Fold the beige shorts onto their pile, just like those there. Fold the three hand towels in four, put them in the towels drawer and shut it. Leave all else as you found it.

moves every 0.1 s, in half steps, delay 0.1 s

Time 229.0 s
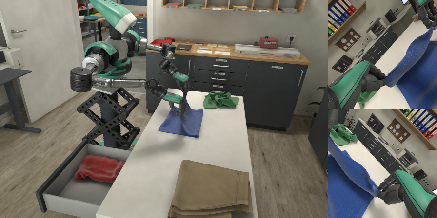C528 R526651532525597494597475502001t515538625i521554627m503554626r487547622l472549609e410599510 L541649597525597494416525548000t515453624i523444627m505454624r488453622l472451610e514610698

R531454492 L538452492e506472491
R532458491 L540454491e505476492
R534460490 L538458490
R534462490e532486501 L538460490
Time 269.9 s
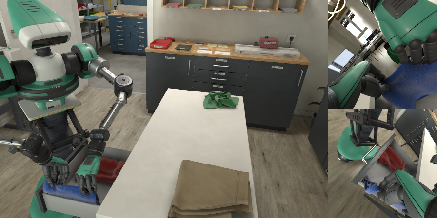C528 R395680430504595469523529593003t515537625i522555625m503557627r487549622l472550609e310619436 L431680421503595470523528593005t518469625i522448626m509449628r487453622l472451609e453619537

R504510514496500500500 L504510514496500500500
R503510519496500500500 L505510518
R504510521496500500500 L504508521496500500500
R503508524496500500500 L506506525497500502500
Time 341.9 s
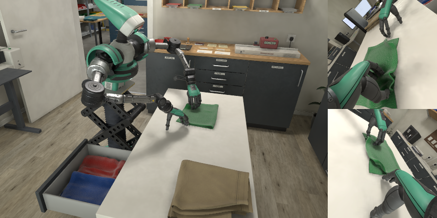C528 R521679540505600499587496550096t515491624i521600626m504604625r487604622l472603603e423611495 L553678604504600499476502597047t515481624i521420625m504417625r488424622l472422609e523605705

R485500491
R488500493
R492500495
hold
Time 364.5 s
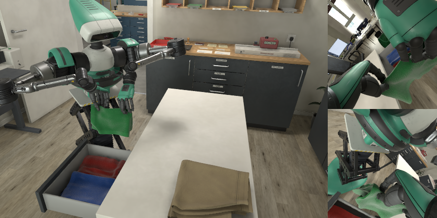C528 R422643526511599494525504597004t514533625i519552625m507552627r487548622l472549609e334604485 L457643516510599496525502597004t518467625i522448626m509448627r488453622l473451609e523581597

hold
hold
hold
hold
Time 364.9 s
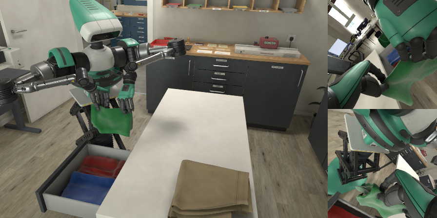C528 R422643526511599494525504597004t514533625i519552625m507552627r487548622l472549609e334604485 L457643516510599496525502597004t518467625i522448626m509448627r488453622l473451609e523581597

hold
hold
hold
hold
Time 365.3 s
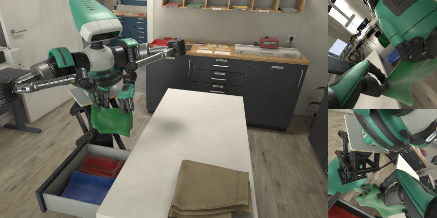C528 R422643526511599494525504597004t514533625i519552625m507552627r487548622l472549609e334604485 L457643516510599496525502597004t518467625i522448626m509448627r488453622l473451609e523581597

hold
hold
hold
hold
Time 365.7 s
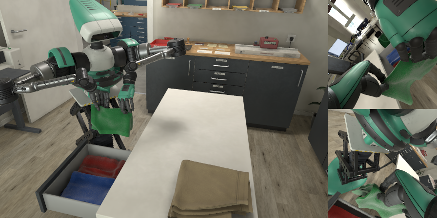C528 R422643526511599494525504597004t514533625i519552625m507552627r487548622l472549609e334604485 L457643516510599496525502597004t518467625i522448626m509448627r488453622l473451609e523581597

hold
hold
hold
hold
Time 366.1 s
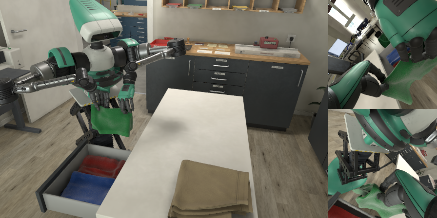C528 R422643526511599494525504597004t514533625i519552625m507552627r487548622l472549609e334604485 L457643516510599496525502597004t518467625i522448626m509448627r488453622l473451609e523581597

hold
hold
hold
hold
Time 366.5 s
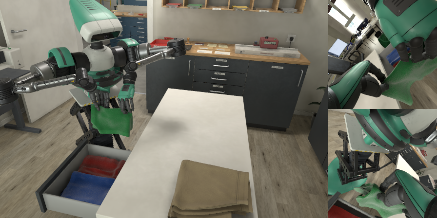C528 R422643526511599494525504597004t514533625i519552625m507552627r487548622l472549609e334604485 L457643516510599496525502597004t518467625i522448626m509448627r488453622l473451609e523581597

hold
hold
hold
hold
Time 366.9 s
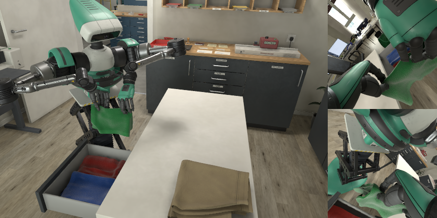C528 R422643526511599494525504597004t514533625i519552625m507552627r487548622l472549609e334604485 L457643516510599496525502597004t518467625i522448626m509448627r488453622l473451609e523581597

R501502502 L501502502
R499506503 L500506504
R499512506 L500512504
R500520507502500499500 L500518507502500499500
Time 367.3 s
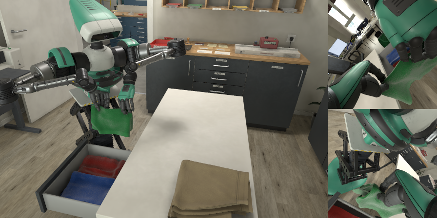C528 R422644526511599494525504597004t514533625i519552625m507552627r487548622l472549609e334605485 L457644517510599496525502597004t518467625i522448626m509448627r488453622l473451609e523582597

R502526506 L500526507
R500532504503500501500 L502532506502500499500
R500536504503500501500 L502536506503500501500
R499538503502500499500 L500538504503500501500
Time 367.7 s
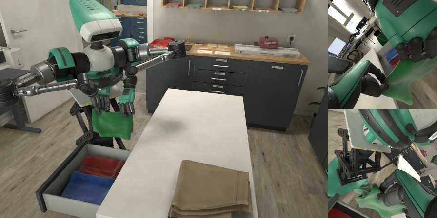C528 R422651527511599496525501597004t514533625i519552625m507552627r487548622l472549609e333607485 L458651518510599498525500597004t518467625i522448626m509448627r488453622l473451609e524586597

R500538500503500498500 L500538500503500498500
R498538497504500500500 L498538497503500498500e494512480
R496538491504500500500 L496538491504500500500e491510475
R496538486504500500500 L496538486504500500500
